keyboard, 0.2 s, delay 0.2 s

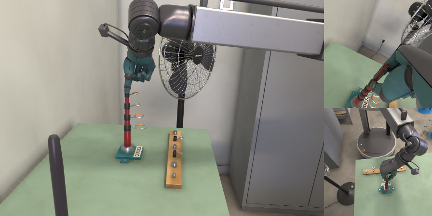R -90 195 734, -25 97 3, 12 0 99, 0, tips 15 43 121, 16 60 122, 7 33 71, -8 29 64, -17 31 57. Camera 404, 1 32 95, 100 -3 0

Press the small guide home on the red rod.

> f2 s1
